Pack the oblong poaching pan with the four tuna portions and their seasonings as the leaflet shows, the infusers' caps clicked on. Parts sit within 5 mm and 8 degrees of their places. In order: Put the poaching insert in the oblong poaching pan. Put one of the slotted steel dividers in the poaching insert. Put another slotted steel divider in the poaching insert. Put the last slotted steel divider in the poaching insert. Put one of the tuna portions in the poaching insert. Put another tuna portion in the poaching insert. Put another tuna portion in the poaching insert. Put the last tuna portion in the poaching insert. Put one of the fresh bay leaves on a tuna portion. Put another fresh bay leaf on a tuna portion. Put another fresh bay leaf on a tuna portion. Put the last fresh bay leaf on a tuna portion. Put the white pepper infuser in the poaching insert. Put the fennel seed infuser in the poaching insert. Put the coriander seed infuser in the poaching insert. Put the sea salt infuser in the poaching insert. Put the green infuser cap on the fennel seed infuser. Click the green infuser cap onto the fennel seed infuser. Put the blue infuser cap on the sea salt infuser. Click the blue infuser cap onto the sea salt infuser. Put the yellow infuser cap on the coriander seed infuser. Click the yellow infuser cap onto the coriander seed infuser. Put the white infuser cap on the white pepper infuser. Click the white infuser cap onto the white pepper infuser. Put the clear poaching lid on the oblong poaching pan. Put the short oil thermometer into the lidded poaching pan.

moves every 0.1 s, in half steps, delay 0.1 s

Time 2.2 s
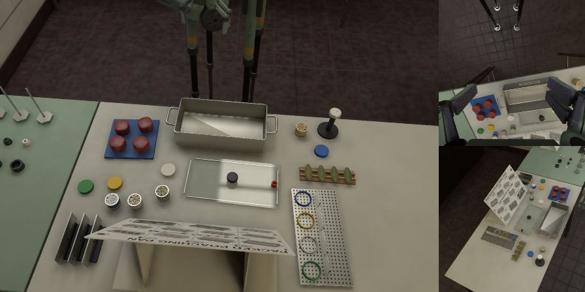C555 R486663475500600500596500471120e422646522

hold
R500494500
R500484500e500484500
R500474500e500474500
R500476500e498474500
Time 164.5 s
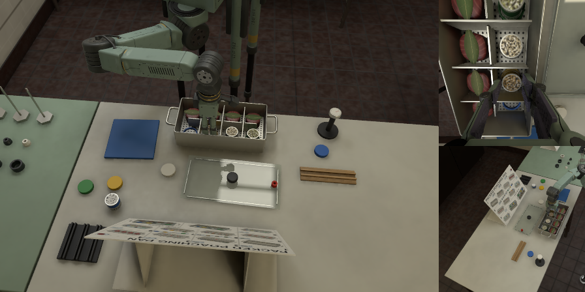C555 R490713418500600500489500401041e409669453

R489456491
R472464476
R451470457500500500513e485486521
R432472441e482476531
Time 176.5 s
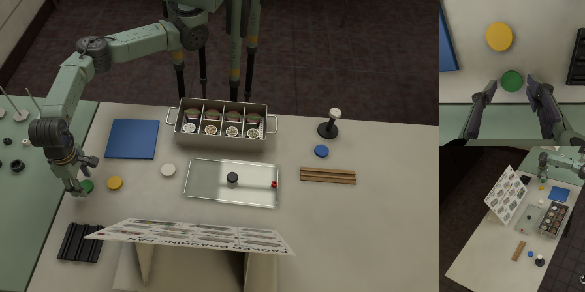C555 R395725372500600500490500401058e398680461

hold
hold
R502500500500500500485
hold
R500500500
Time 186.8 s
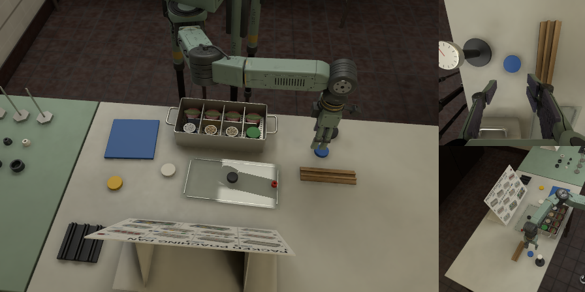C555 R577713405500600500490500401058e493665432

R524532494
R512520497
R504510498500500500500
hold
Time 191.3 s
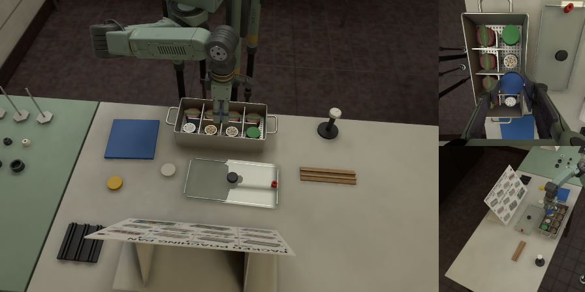C555 R493696417500600500489500401045e411660455

R411524512
R424526509
R442524508e461510545
R464522506e475494538
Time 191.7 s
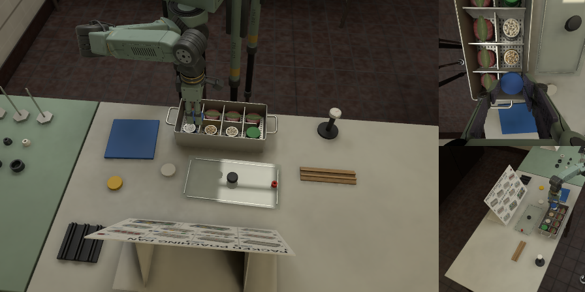C555 R476701420500600500489500401045e400666464

R482516503e488484527
R494508500e497488512
hold
hold
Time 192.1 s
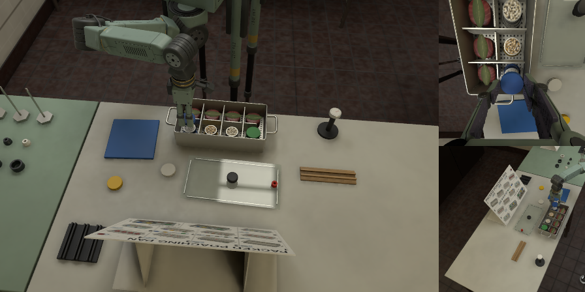C555 R472704421500600500489500401045e398664468

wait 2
R502514500
R504530500
R504540500
R500542500
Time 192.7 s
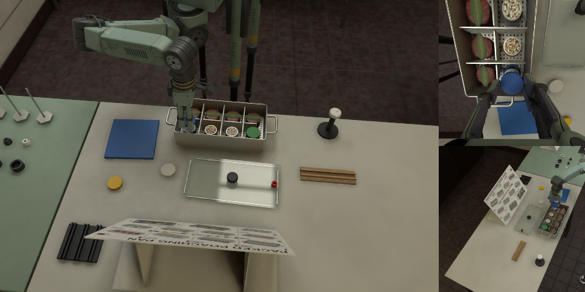C555 R473707420500600500489500401045e398666467

R500532500
R500522500
hold
R500504500500500500504
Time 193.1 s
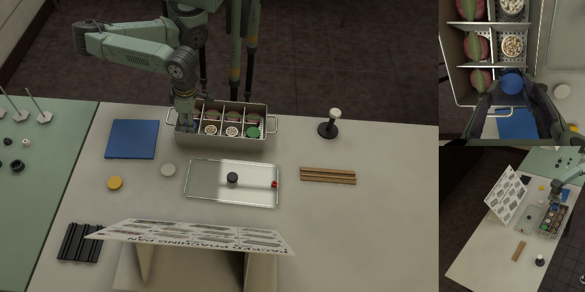C555 R473713420500600500489500401045e397668467

R500500500
R500498500
R500494500
R500490500
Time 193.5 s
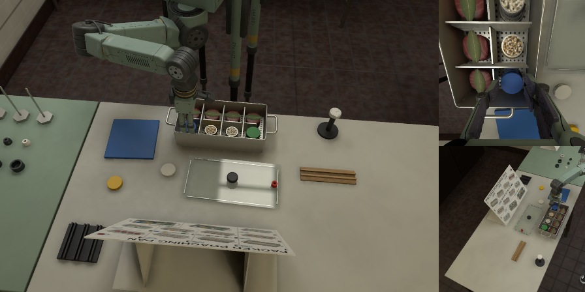C555 R473713420500600500489500401049e397668467

R500490500
hold
hold
R500502500500500500479
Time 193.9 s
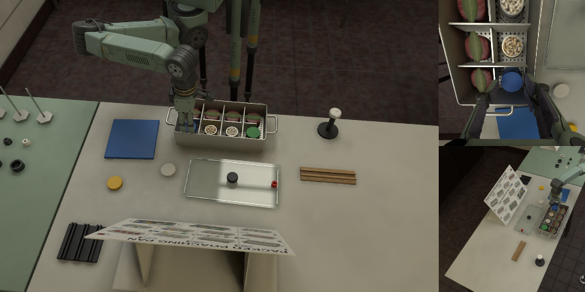C555 R473712420500600500489500401049e397668467

hold
R500500500
hold
hold
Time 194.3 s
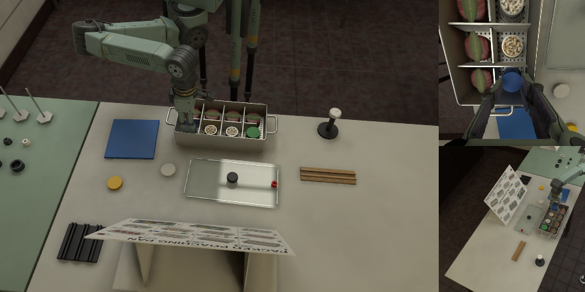C555 R473712420500600500489500401031e397668467

hold
hold
R500504500
R500508500
R500510500
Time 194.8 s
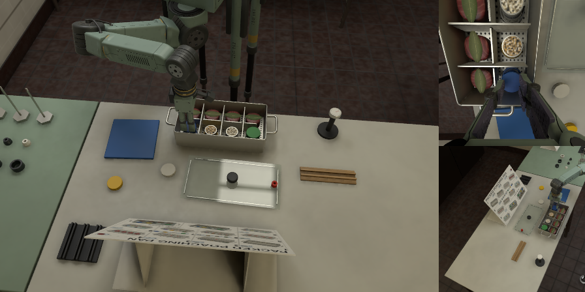C555 R473713420500600500489500401028e397668467

hold
R500504500
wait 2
R500508500
R500514500
R500520500
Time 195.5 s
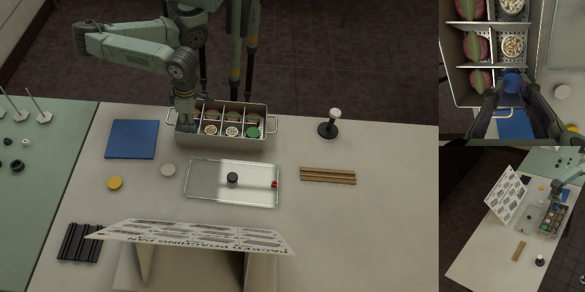C555 R473713420500600500489500401028e397668467

R500524500
R500526500
R500528500
R500530498
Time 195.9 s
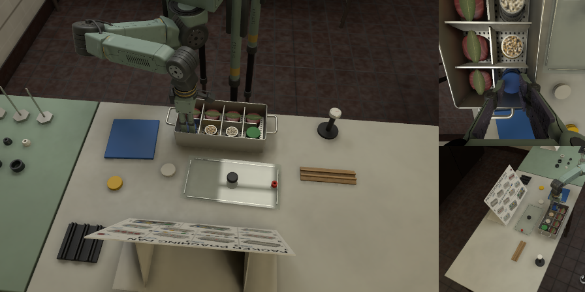C555 R473714420500600499489499401028e397669467

hold
hold
R500510500
R500490500
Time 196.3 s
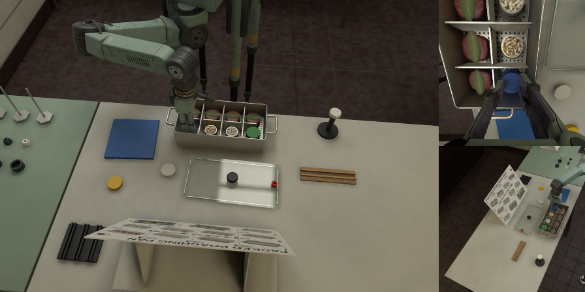C555 R473714420500600500489500401028e397669467

R500468500
R498450500500502500500
R487452491500508500500
R474462478500514500530
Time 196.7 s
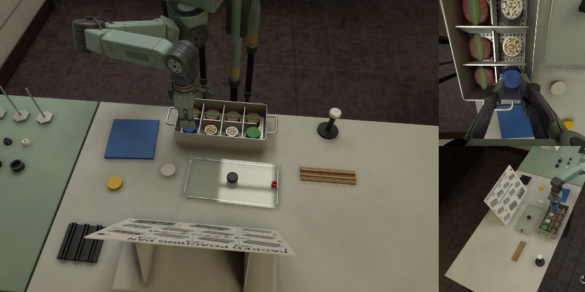C555 R472706420500600500487500401028e398665468

R453472461500522500500
R436478448500526500500
R419486435500530500500
R415494432498530500500
